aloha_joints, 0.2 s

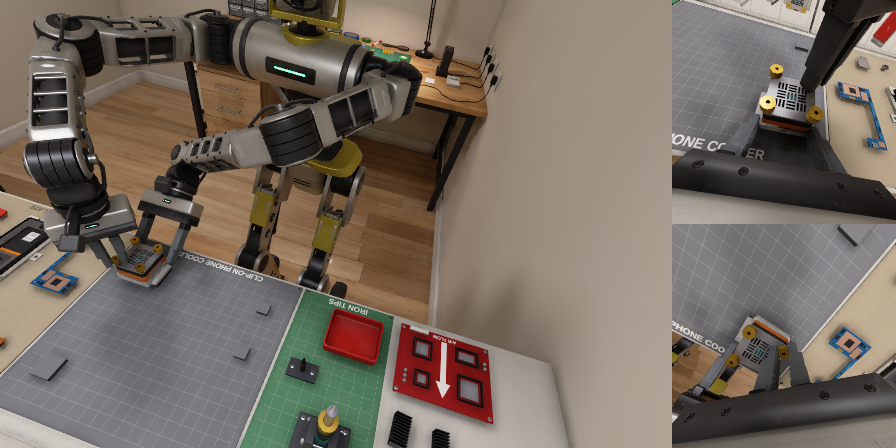R joints 96 25 -107 74 -81 77 -6, 532 -134 65, 0 0 -100, 80 -60 0, 14. L joints 89 -18 -121 83 -136 83 -56, 469 -116 23, 79 8 -61, 11 -99 0, 66. Torso joints 380. Base. Camera 747 325 571, -69 -18 -70, -37 92 13
[1.559, -0.311, -2.113, 1.444, -2.382, 1.445, -0.980, 0.60, 1.673, 0.430, -1.869, 1.295, -1.410, 1.352, -0.101, 0.12, 0.380, 0.000, 0.000, 0.000]

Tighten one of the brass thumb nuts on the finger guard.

[1.559, -0.312, -2.113, 1.443, -2.377, 1.444, -0.985, 0.45, 1.682, 0.428, -1.881, 1.295, -1.399, 1.346, 0.387, 0.08, 0.380, 0.000, 0.000, 0.000]
